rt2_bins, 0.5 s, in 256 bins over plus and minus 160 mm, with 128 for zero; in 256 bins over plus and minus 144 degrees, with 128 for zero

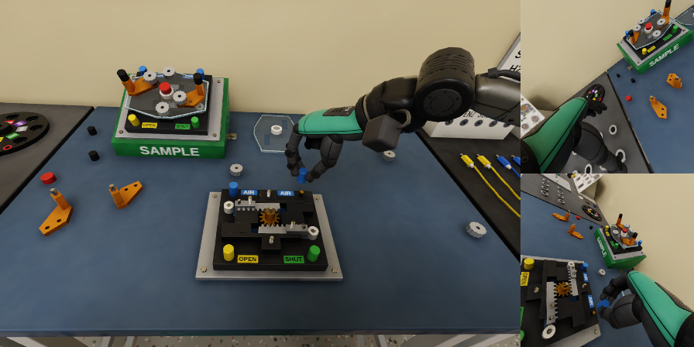R 457 -197 90, 5 7 -100, 81 57 8, 8, tips 16 36 124, 24 60 125, 6 59 126, -10 43 56, -22 41 51. L 496 345 154, 0 0 -100, -99 17 0, 96, tips 15 12 123, 21 -106 124, 4 -106 125, -13 -107 122, -28 -104 102. Base. Head -16 32. Camera 175 -25 380, 69 -23 -69, -26 -96 5

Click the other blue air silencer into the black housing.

0 127 126 118 128 128 128 255 127 124 130 128 130 129 128 130 129 128 128 128 128 128 128 128 128 128 128 128 128 0 128 128 128 128 128 128 128 128 128 128 128 128 128 128 128 128 128 128 128 128
